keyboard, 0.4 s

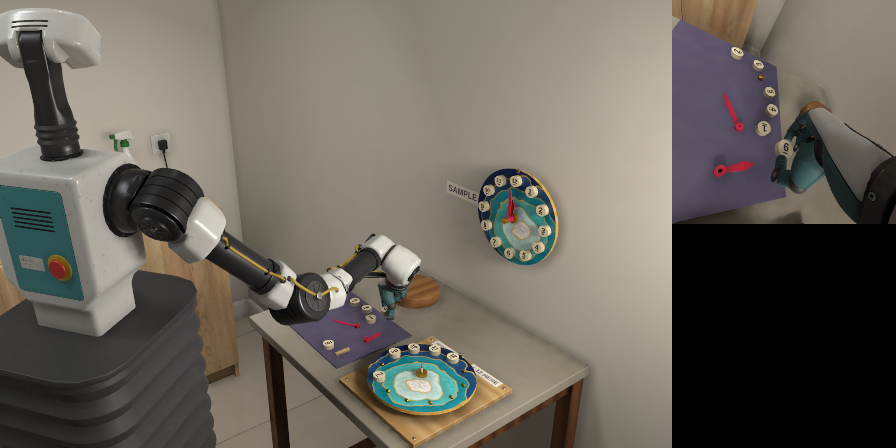R 100 887 1408, 0 100 0, -12 0 99, 11, tips 17 27 107, 17 64 108, 7 43 68, -10 40 60, -21 40 54. Base. Camera 1729, -1 41 91, 100 4 0

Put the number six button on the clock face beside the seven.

> r12 x11 index 1 -1 -1 middle 0 0 -2 ring 0 1 -1 little 0 0 -1
